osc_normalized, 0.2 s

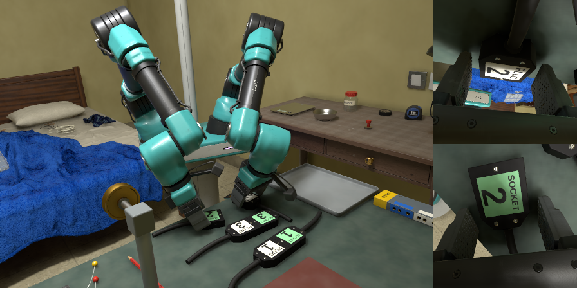R 678 -151 828, 5 39 -92, 99 -10 1, 71. L 629 -1 829, -42 -19 -89, 43 -90 0, 71. Camera 1414 -294 1283, -91 25 -34, 29 96 -7

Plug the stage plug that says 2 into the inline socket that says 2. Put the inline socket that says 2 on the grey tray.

[-0.001, 0.016, -0.043, 0.000, 0.000, 0.000, -0.51, -0.020, -0.009, -0.037, 0.000, 0.000, 0.000, -0.51]
